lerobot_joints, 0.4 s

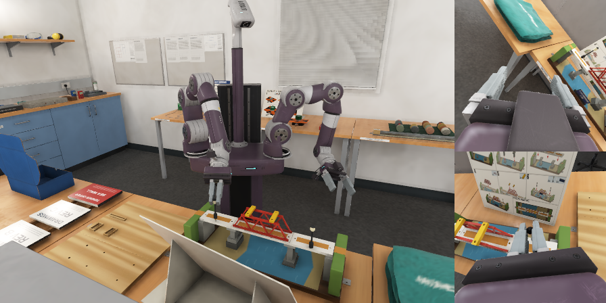R joints -35 -15 68 100 -126 36 -27, 456 -37 175, 82 0 -57, 0 -100 0, 13. L joints 100 21 50 118 -82 -67 13, 221 444 107, 89 22 -41, 38 -86 36, 94. Torso joints 656. Base. Camera 1255 122 651, -93 -13 -35, -13 99 -3
{"right_j1.pos": -35.2, "right_j2.pos": -15.1, "right_j3.pos": 67.8, "right_j4.pos": 100.1, "right_j5.pos": -125.7, "right_j6.pos": 35.6, "right_j7.pos": -26.8, "right_grip.pos": 14, "left_j1.pos": 100.2, "left_j2.pos": 21.1, "left_j3.pos": 50.0, "left_j4.pos": 118.4, "left_j5.pos": -82.2, "left_j6.pos": -66.8, "left_j7.pos": 12.7, "left_grip.pos": 100, "t1.pos": 656.0, "forward.pos": 0.0, "left.pos": 0.0, "turn_left.pos": 0.0}

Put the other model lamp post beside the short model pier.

{"right_j1.pos": -35.0, "right_j2.pos": -15.2, "right_j3.pos": 69.3, "right_j4.pos": 99.4, "right_j5.pos": -127.3, "right_j6.pos": 35.8, "right_j7.pos": -24.8, "right_grip.pos": 0, "left_j1.pos": 100.2, "left_j2.pos": 21.1, "left_j3.pos": 50.0, "left_j4.pos": 118.4, "left_j5.pos": -82.2, "left_j6.pos": -66.8, "left_j7.pos": 12.7, "left_grip.pos": 100, "t1.pos": 656.0, "forward.pos": 0.0, "left.pos": -0.1, "turn_left.pos": 0.0}
